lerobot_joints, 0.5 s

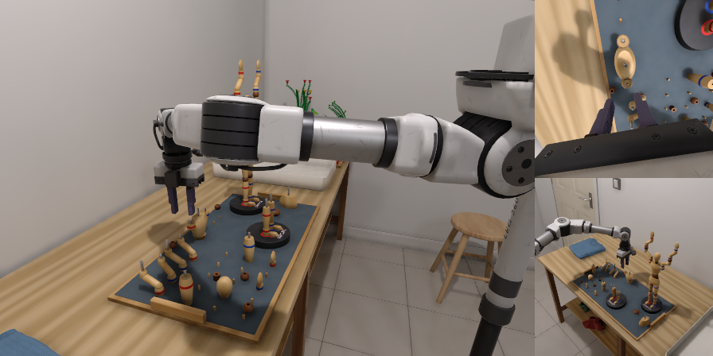R joints -25 95 100 74 81 82 35, 843 -125 124, -1 -2 -100, -99 -13 2, 35. Torso joints 669. Base. Camera 395 523 486, 30 -89 -34, -94 -33 1
{"j1.pos": -24.8, "j2.pos": 95.0, "j3.pos": 100.2, "j4.pos": 73.5, "j5.pos": 81.0, "j6.pos": 81.6, "j7.pos": 35.1, "grip.pos": 32, "t1.pos": 669.1, "forward.pos": 0.0, "left.pos": 0.0, "turn_left.pos": 0.0}

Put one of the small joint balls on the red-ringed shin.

{"j1.pos": -21.2, "j2.pos": 89.8, "j3.pos": 103.2, "j4.pos": 63.0, "j5.pos": 83.1, "j6.pos": 78.2, "j7.pos": 33.8, "grip.pos": 32, "t1.pos": 669.1, "forward.pos": 0.0, "left.pos": 0.0, "turn_left.pos": 0.0}
